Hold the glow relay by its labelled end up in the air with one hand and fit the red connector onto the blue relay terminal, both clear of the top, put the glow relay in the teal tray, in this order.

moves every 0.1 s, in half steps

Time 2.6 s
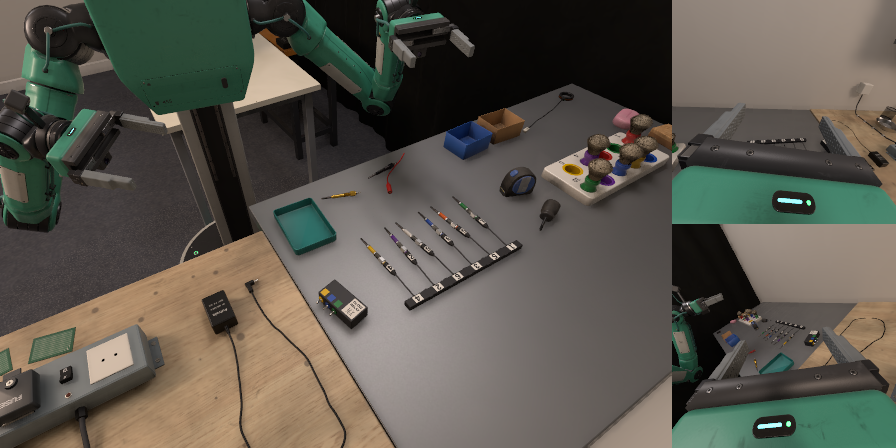C546 R425591375598513486483519403110e317653413 L549576429530508405404502470110e531649533

R498498502 L498498502
R498500502
Re499498506 Le494498503
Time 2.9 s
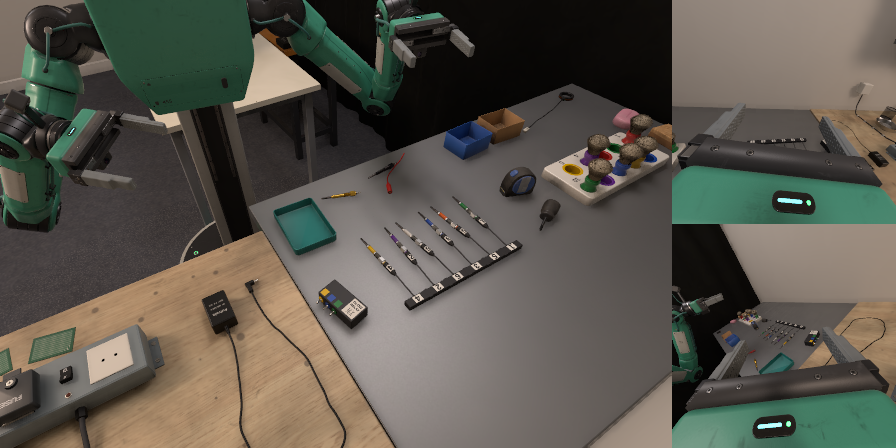C546 R425591375598513486483519403110e317653413 L549576429530508405404502470110e531649533

Re495494513 L498500502e486498505
Re494488517 Le479496508
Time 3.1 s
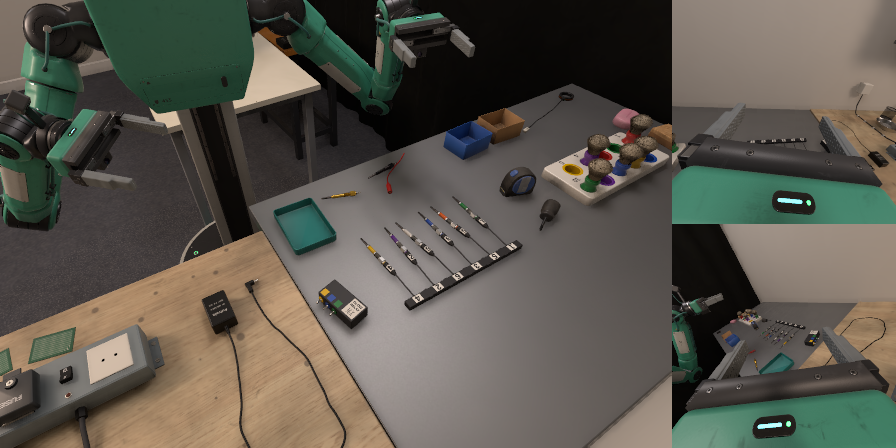C546 R425591375598513486483519403110e317653414 L549576429530508405404501470110e530648534

Re492486521 Le475492509
R496500500e493482525 Le471490511
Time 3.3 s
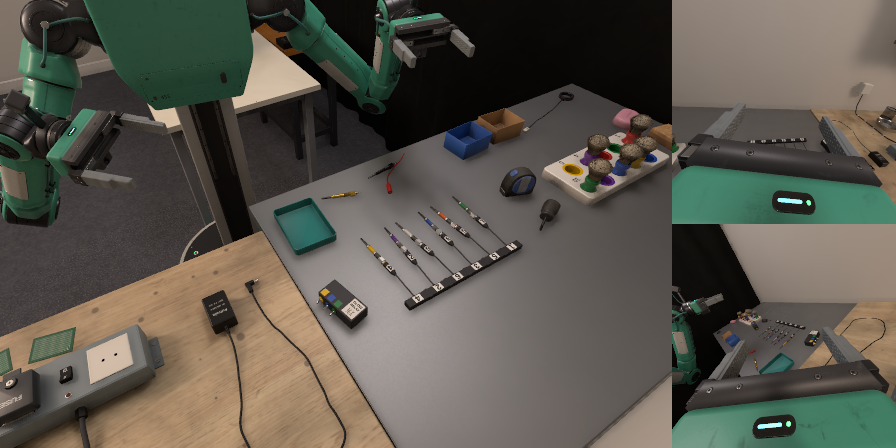C546 R425591375598513486483519403110e316651416 L549576429530508405404501470110e527648535

Re491480527 Le467486514
Re491476529 Le463484516
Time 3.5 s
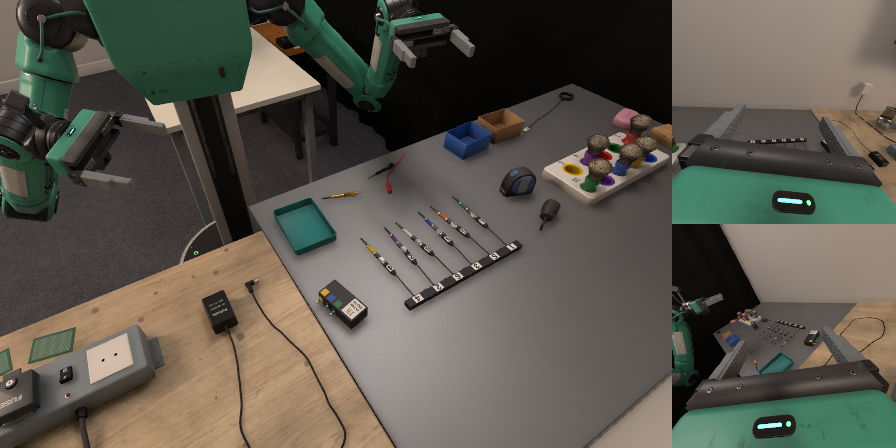C546 R425591375598513486483519403110e315649419 L549576429530508405404501471110e524646537

R498500502e491474531 Le462482518
Re491472531 Le460480518
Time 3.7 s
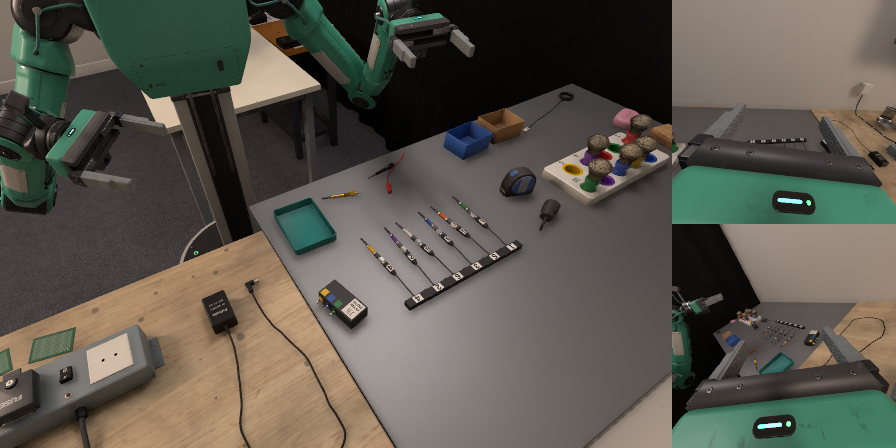C546 R425591375598513486483519403110e314646422 L549576429529508405404502471110e520644539

Re491472529 Le462478518
Re493472527 Le464476518
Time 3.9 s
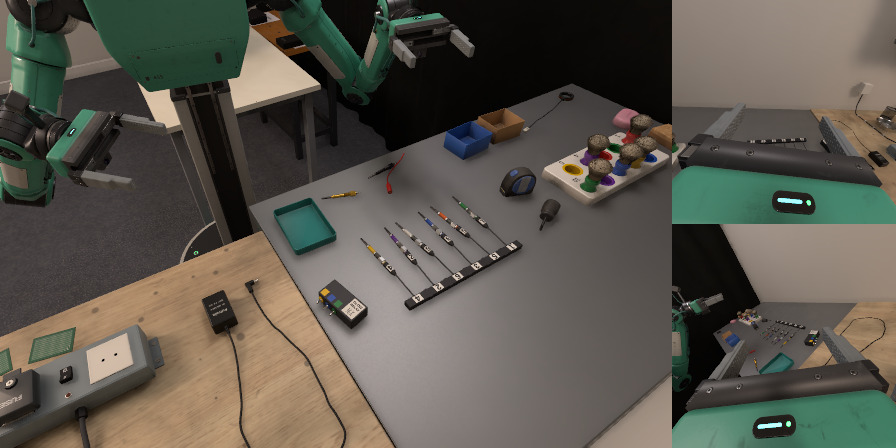C546 R425591375598513486483519403110e313643425 L549576429529508405404501471110e515642541

R498498500e493472525 Le466476518
Re494474523 Le469476515
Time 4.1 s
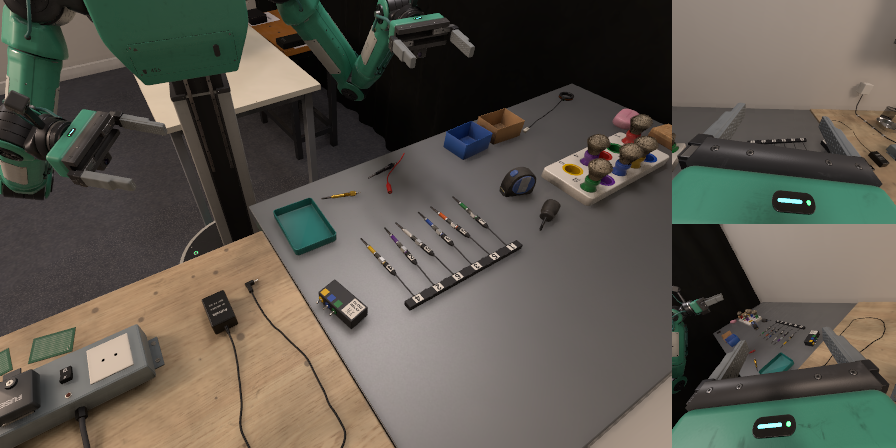C546 R425591375598513486483519403110e312640428 L549576429529508405404501471110e512639542

Re496478519 Le475478513
Re496480515 L498496502e481482510
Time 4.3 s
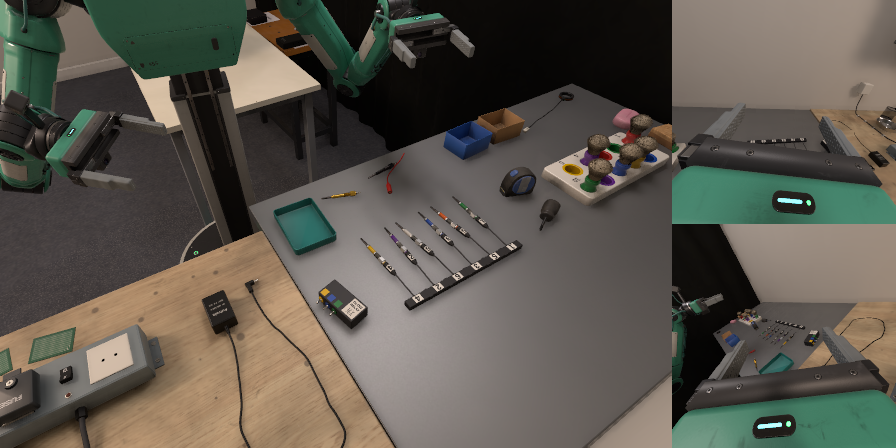C546 R425591375598513486483519403110e312638430 L549576429529508405404501471110e509637544

Le486486505
hold
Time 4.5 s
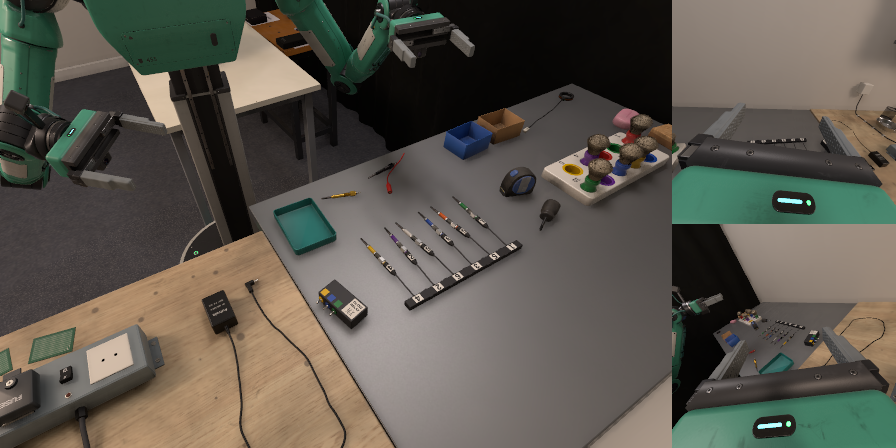C546 R425591375598513486483519403110e311636431 L549576429529508405404501471110e507635545

L498498502
hold
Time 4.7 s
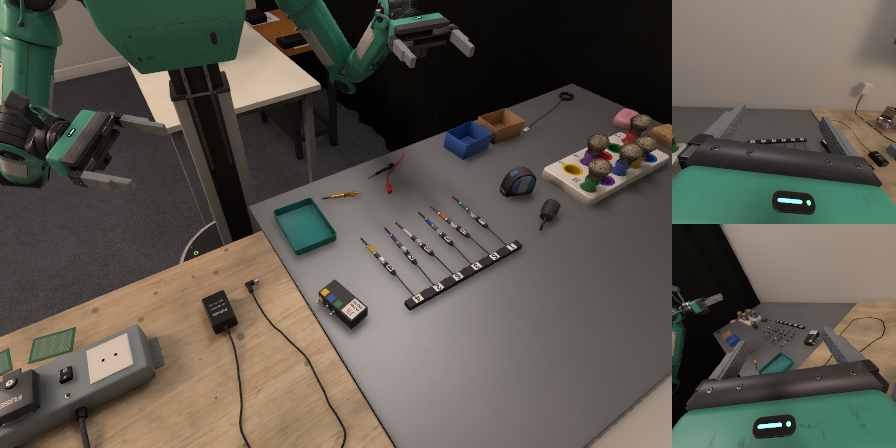C546 R425591375598513486483519403110e311636432 L549576429529508405404501471110e507635545

R498496502
R498496502
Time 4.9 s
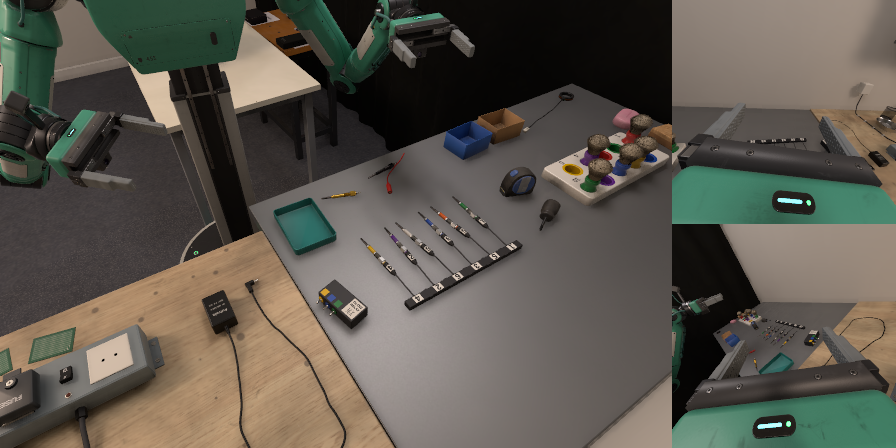C546 R425591375598513486483520403110e311636432 L549576429529508405404501471110e507635545

hold
hold
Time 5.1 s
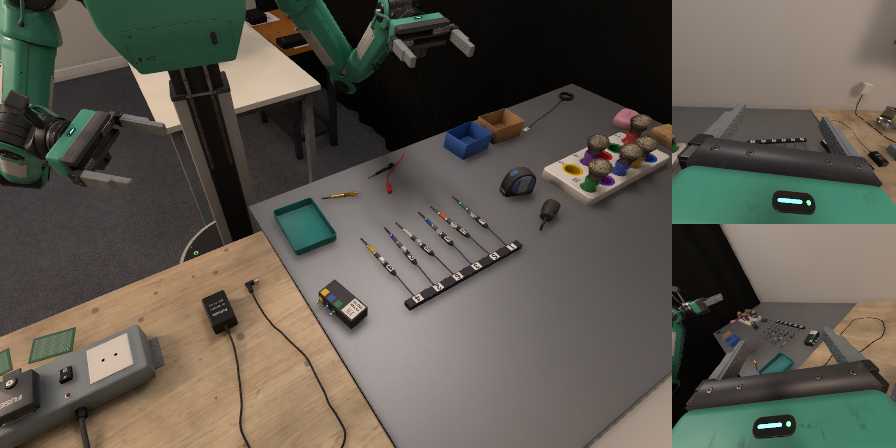C546 R425591375598513486483519403110e311636432 L549576429529508405404501471110e507635545

R510504497500502502500 L496504502502500500500
R523510492 L494510505
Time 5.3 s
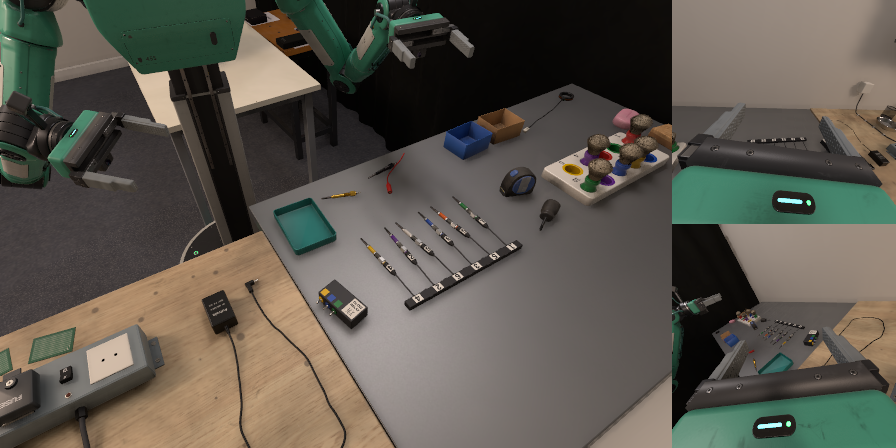C546 R426592375598514485482519403110e312636431 L548577429529509405404502471110e507635545

R548522483501506508500 L491524507506502501500
R572532474503510512500 L485538508508502501497
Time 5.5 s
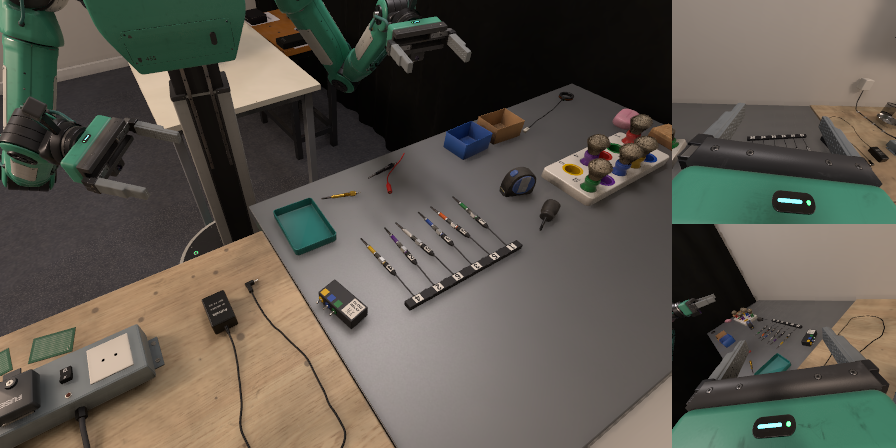C546 R430593373597516484481519404110e316636429 L548579430529510405404502471110e506635547

R587540469504512518500 L481554510514504503500
R593546464506516521491 L475568513521506504489e484486540
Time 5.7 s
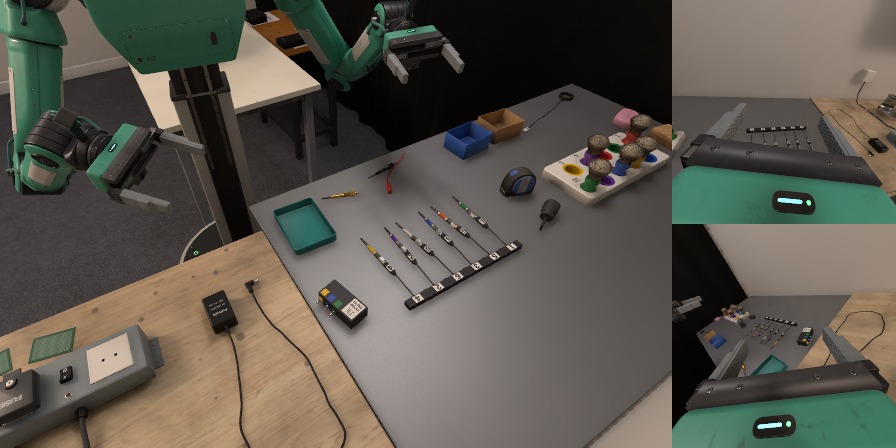C546 R442599369595524479474519405110e324637426 L545586431527517405404502473098e503635550

R593546462506518523500 L471578513527508505500e490480543
R593548464507520525485 L467586516531508507488e498478540
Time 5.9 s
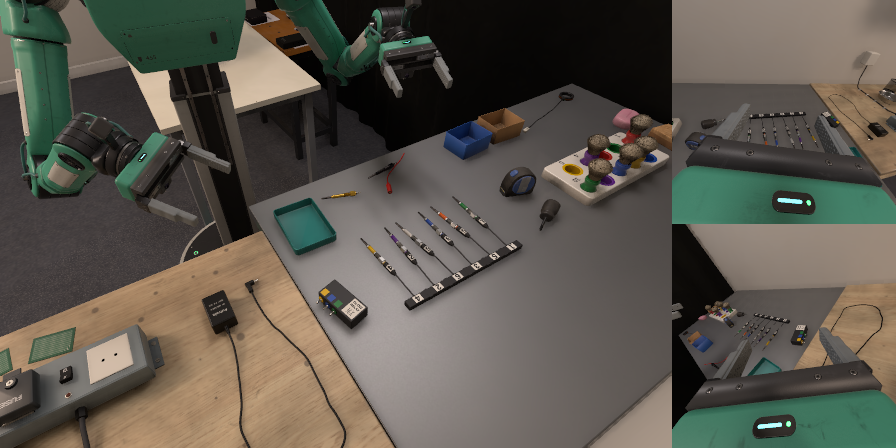C546 R452604365591533474466519408094e335637423 L542595432524527407403503476087e501633554

R593548464507520527500 L467590516535508506500
R593548464507522529493 L469588515537510506489
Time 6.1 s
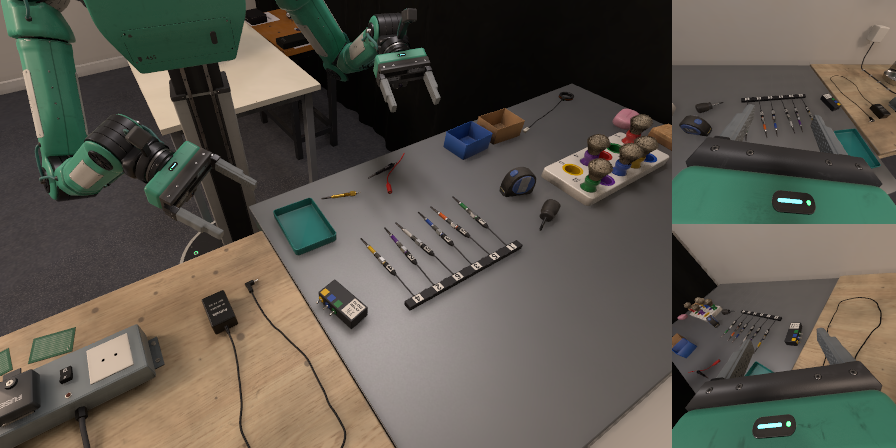C546 R460608362587540469460518410094e346636421 L540603433522536409402504478084e502631558

R593548462507522529500 L469588515537510508500
R591548462507522529493 L469588515537510508489
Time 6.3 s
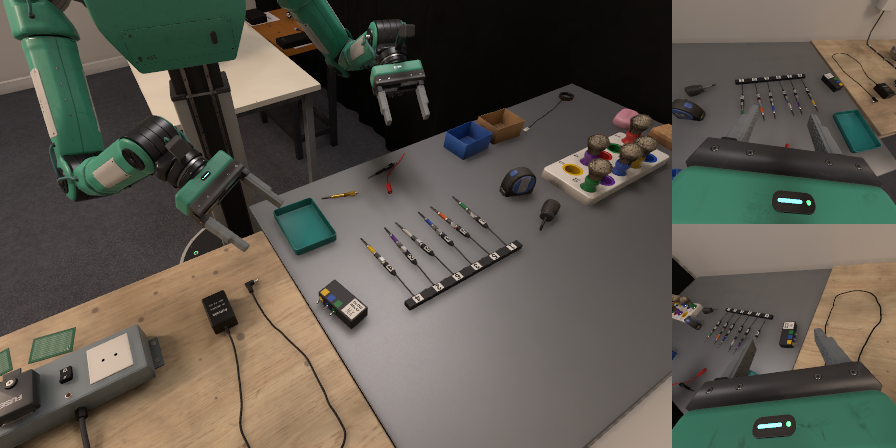C546 R473615357577552463449515415080e357634418 L536615435516552416401503483064e503629561

R591548464507520529500e604458473 L469590515537510508500
R589548466507520527493e583438451 L471592513537510506489
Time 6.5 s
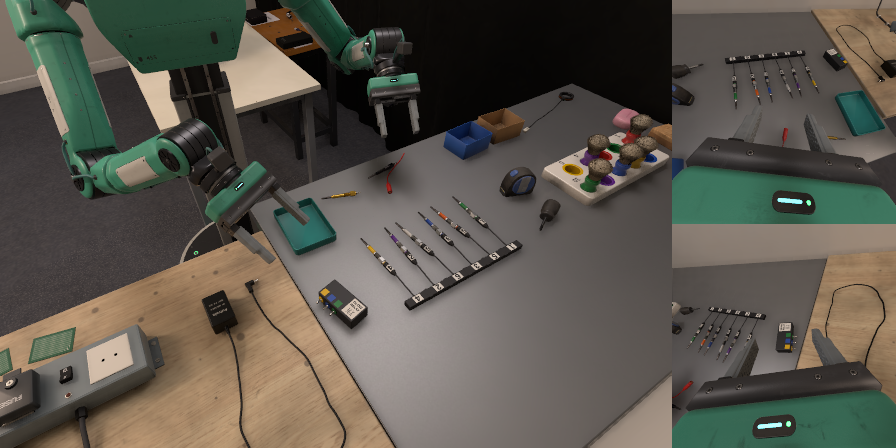C546 R480619354571558460444512418080e369630416 L534622436512560421401503486062e505627562

R587552467507520525500e567422435 L473596511535510506500
R583558465505518524493e567410435 L475598507533508507488
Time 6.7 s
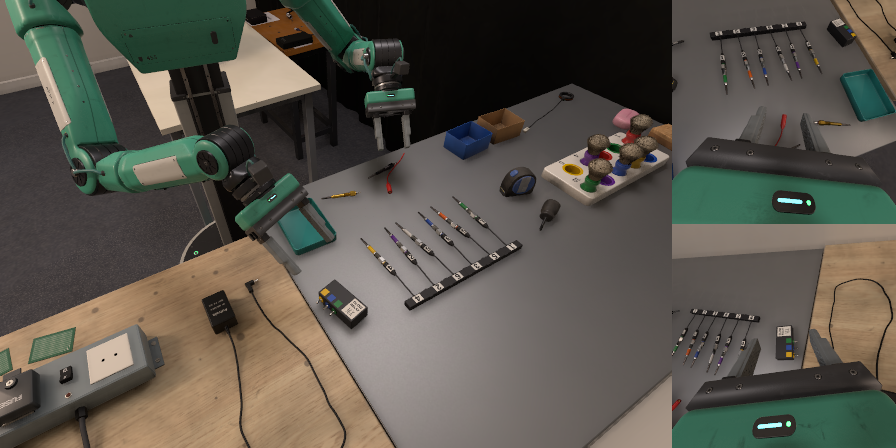C546 R492626349560567456436507424066e376622409 L531635437507572431400502491042e508626562

R577566466504516522500e573406446 L482590500525506505500
R569572467506514519494e579406464 L489574493514504503490
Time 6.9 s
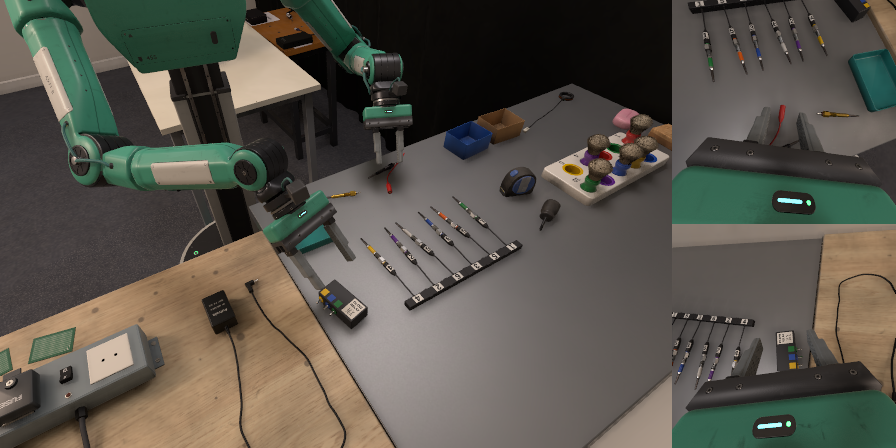C546 R500634345552572454431502427060e383612403 L530645436505578437400501493030e509626560

R549576473505510514500e568426479 L493552495506502501500
R530572481503506508500e552448493 L496534496
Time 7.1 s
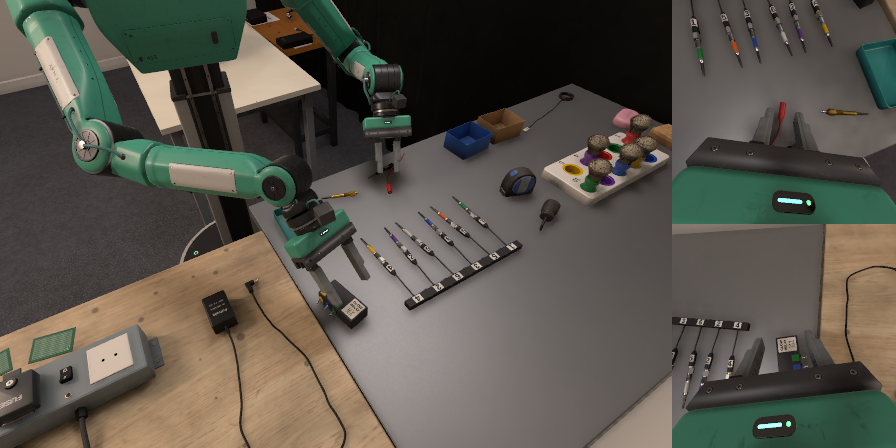C546 R506642343547575453429500430060e391604401 L529650436504579438400500494030e508627559

R513552487e532468497 L496518496
R503526494500502500500e518480498 L498508496
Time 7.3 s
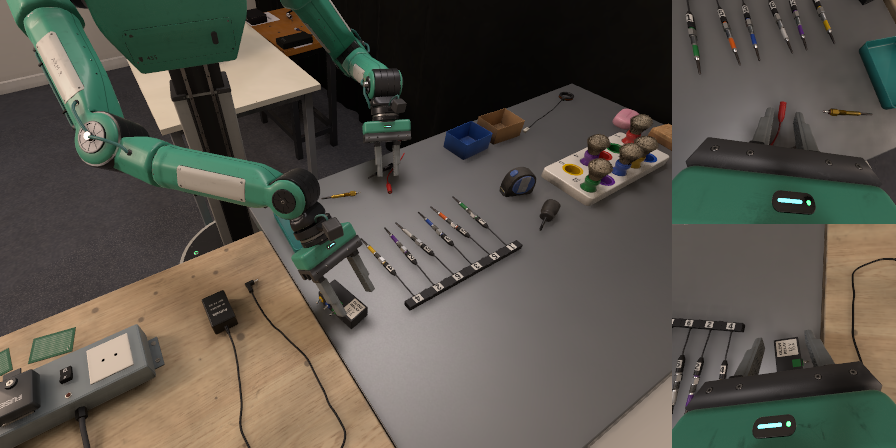C546 R507647341546575453428500430060e394600401 L529652435504579438400500493030e508627559

R498512498
hold
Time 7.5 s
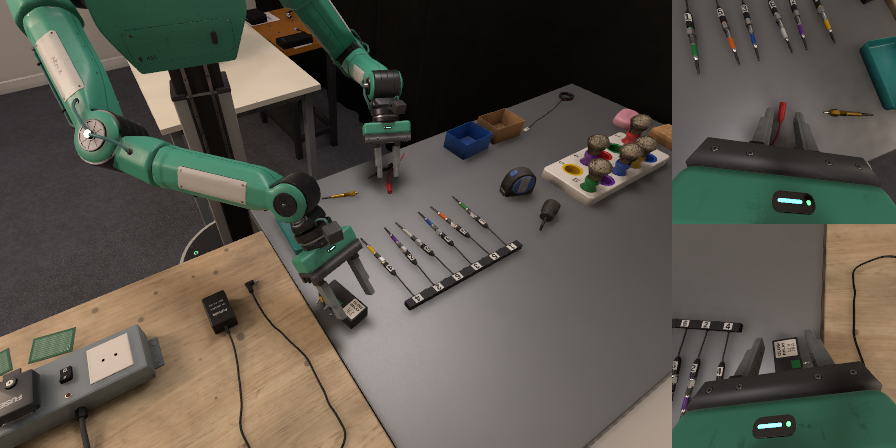C546 R507648341545575452428500431060e395600400 L529652435504579438400500493030e508628559

hold
hold
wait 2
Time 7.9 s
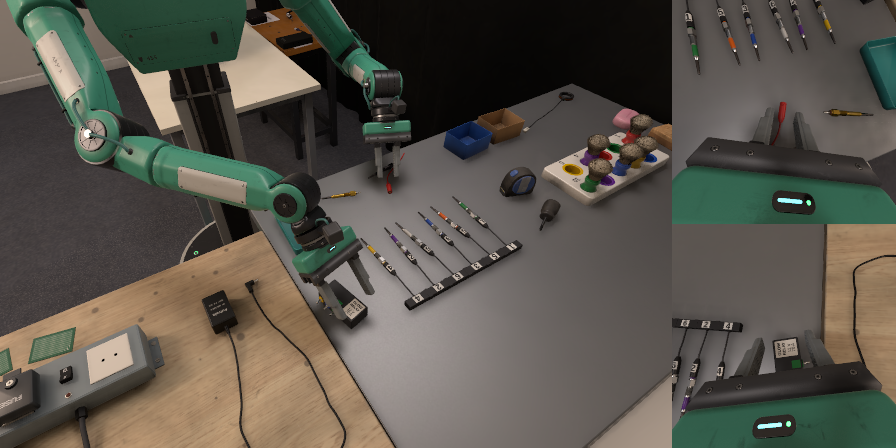C546 R507648341545575453428500431060e395600400 L529652435504579438400500493030e508628559

R494494503 L494494503
hold
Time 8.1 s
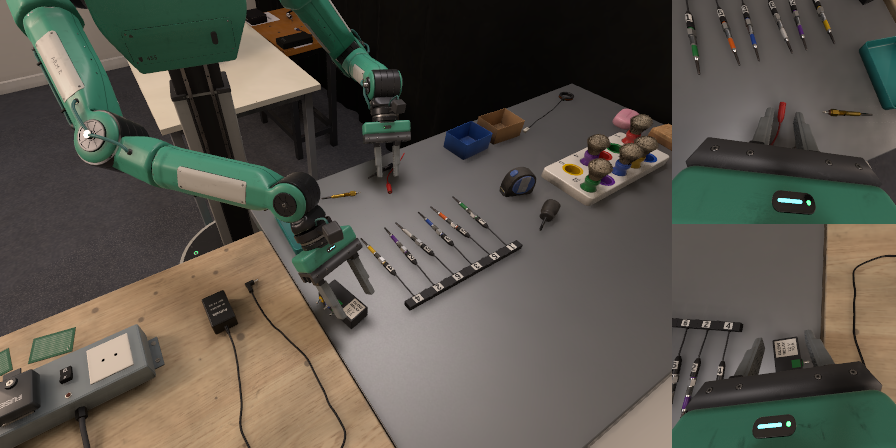C546 R507648341545575453428500431060e394600400 L529652435504579438400500493030e508628559

hold
hold
R498498502500500500496 L498498502500500500496
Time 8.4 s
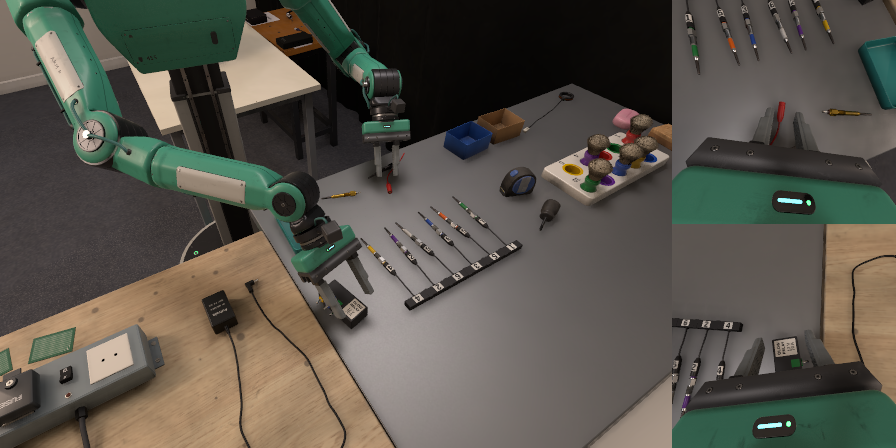C546 R507648341545575453428500431060e394600400 L529652435504579438400500493030e508628559

R498502500 L498500500
R500506500e508490499 L500502498
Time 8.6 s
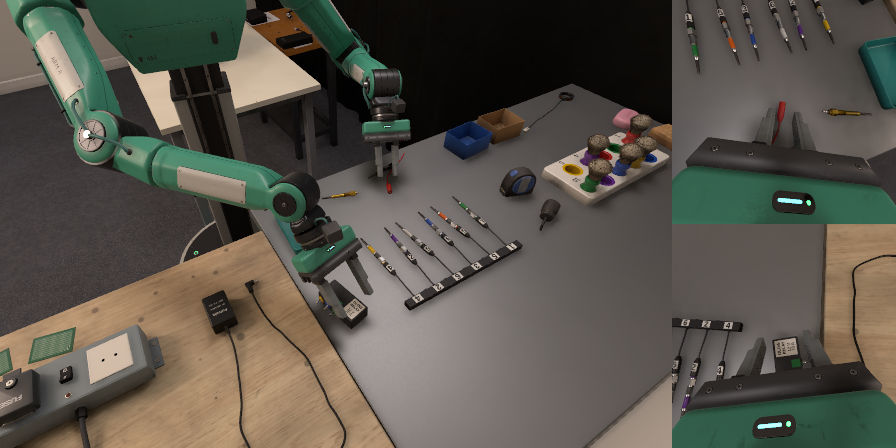C546 R507648341545576453428500431056e394600400 L529652435504579438400500493026e508628559

R500508500e508486497 L500504496
R500506500e508486497 L500504496
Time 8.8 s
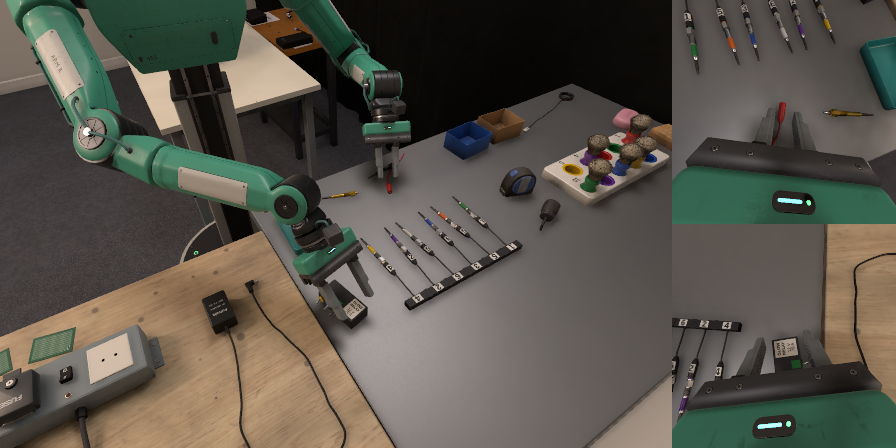C546 R507649341545575453428500431056e395598400 L529653435504579438400500493026e508628559

R500508500e510488499 L498504496502502500500
R500508500e510490501 L498504498
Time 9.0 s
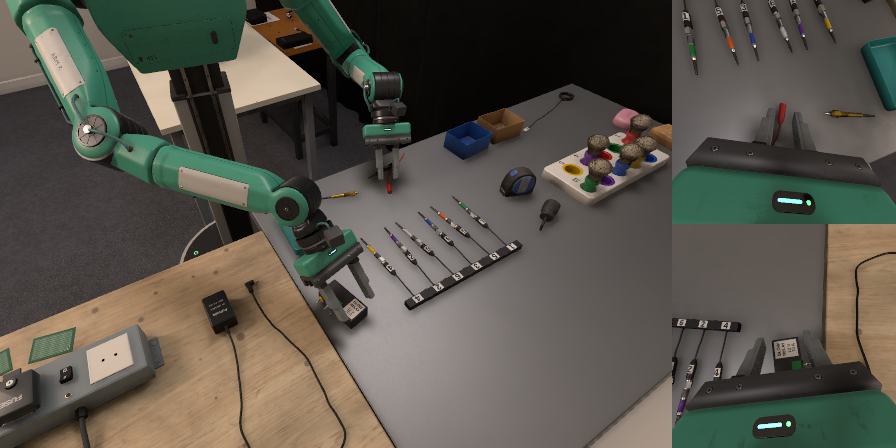C546 R507650341545575453428500431056e395597399 L529653434504579439400500494026e508628558

R500508500e510490501 L500504498500500500500
R500506500e508488501 L500506498
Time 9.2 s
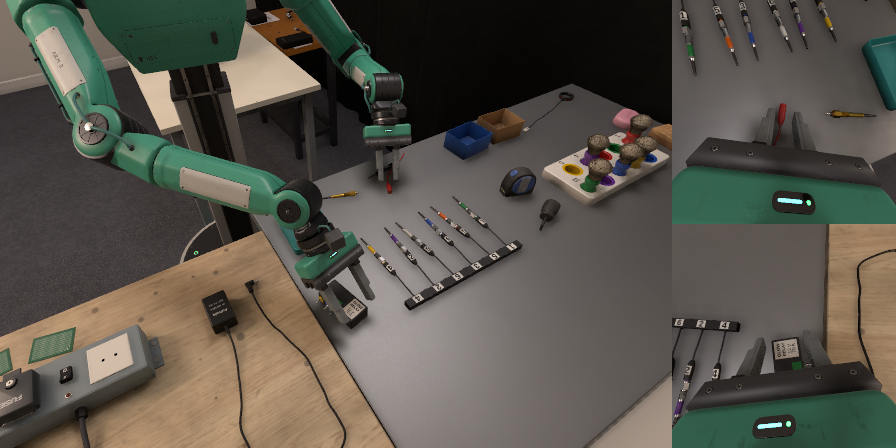C546 R508651340545575453428500431056e396597399 L529654434504579439400500494026e508628558

R498508500e508490501 L498504498
R498508502e508492501 L498504498
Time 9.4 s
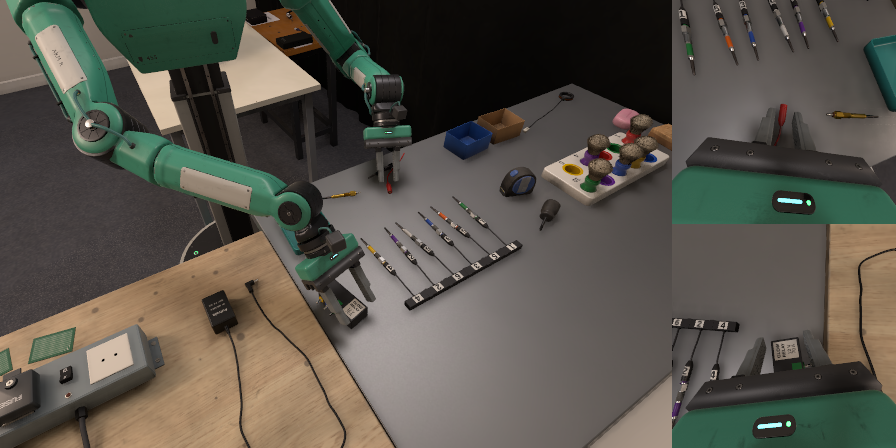C546 R508652340545575453428500431056e396595399 L530655433504579439400500494026e508628557

R498508502e508492501 L498504498
R496508500e508492501 L500504498
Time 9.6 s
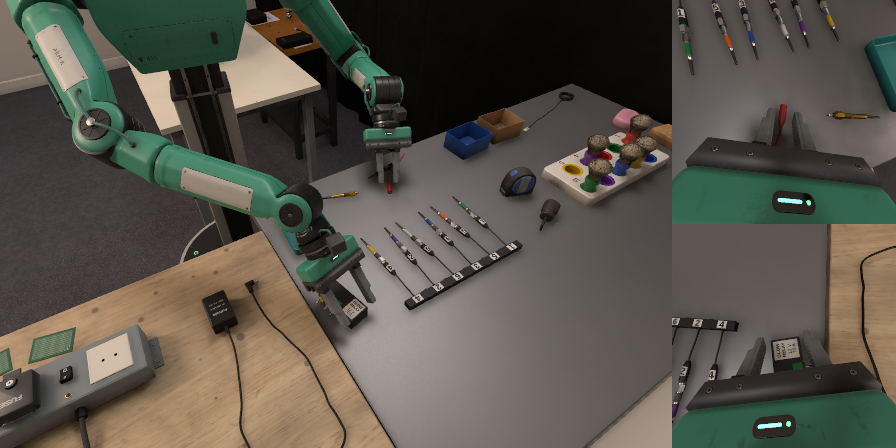C546 R508654340545575453428500431056e397595399 L530655433504579439400500494026e508629557

R496508500e508494503 L500504498
R496508500 L498506498
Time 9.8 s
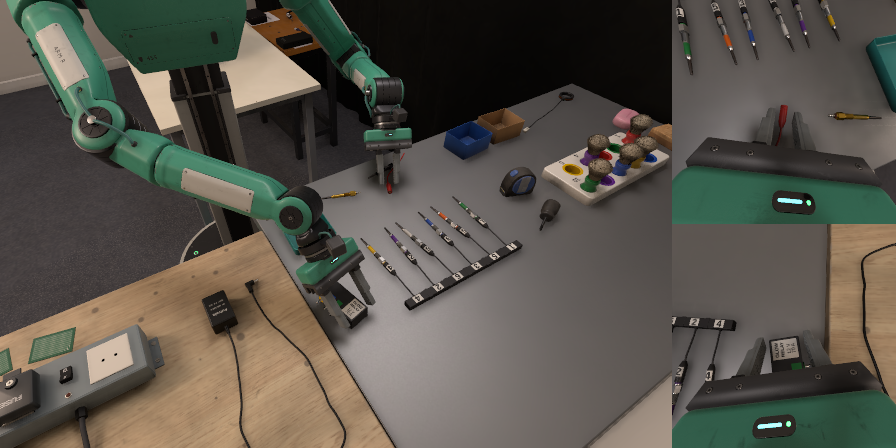C546 R508655340545575453428500431056e397594399 L530656433504579439400500494026e508629557

R498508502 L498506498
R496510502 L498504500
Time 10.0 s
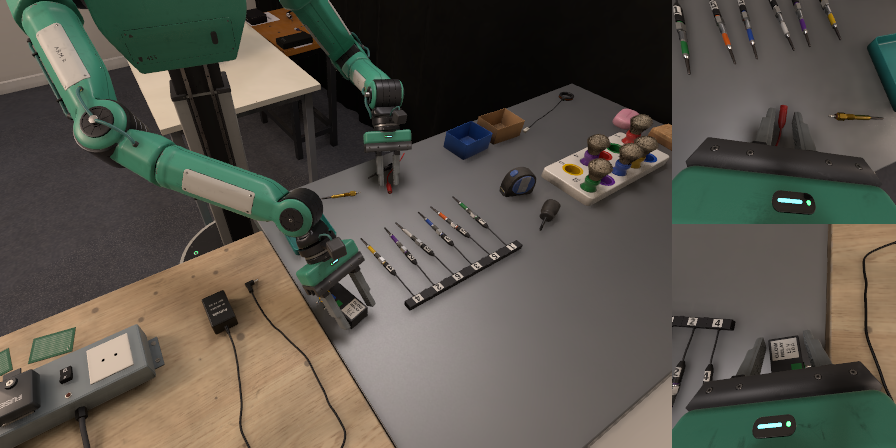C546 R508656340545575453428500431056e398595399 L530657432504579439400500494026e507629556

R496508502 L498504502
R496508502 L498506502
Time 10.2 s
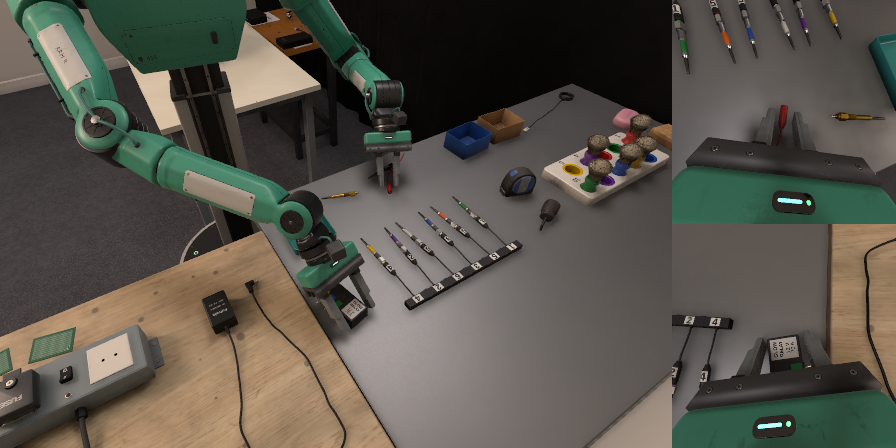C546 R508657340545576453428500431056e398595400 L530658432504579439400500494026e507629557

L498506500
R498500502 L498506500
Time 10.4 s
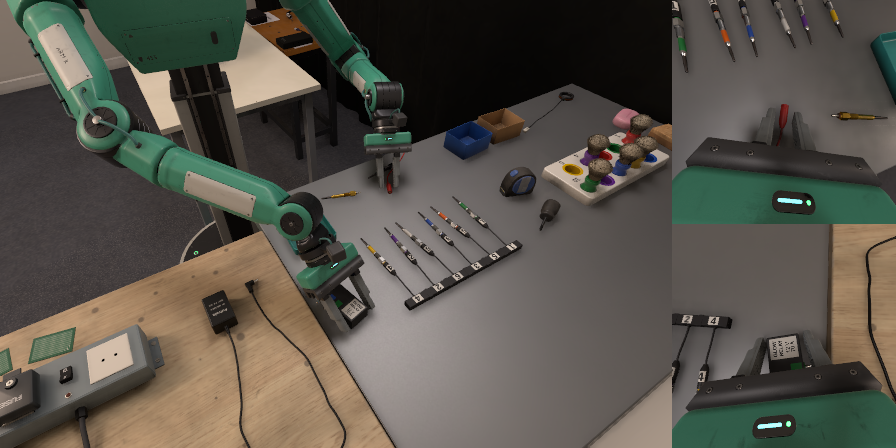C546 R508658340545575453428500431056e398595400 L530659432504579439400500494026e507629557

L498506500
L498498500
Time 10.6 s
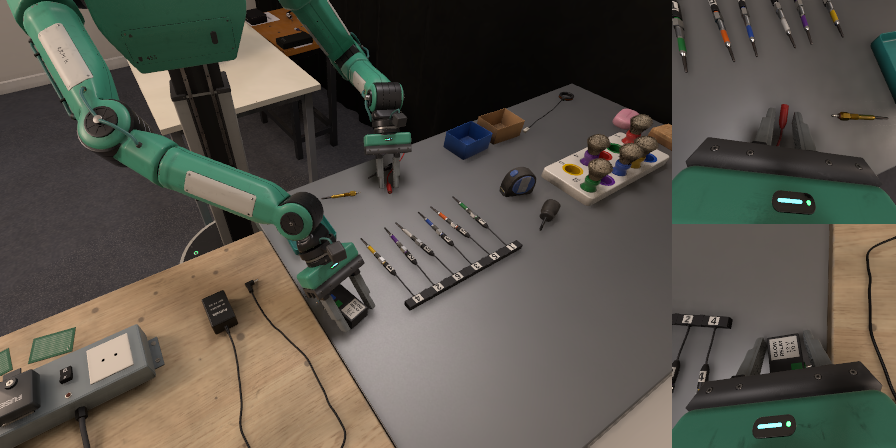C546 R508658340545575453428500431056e398595400 L530659432504579438400500494026e507629557

hold
hold
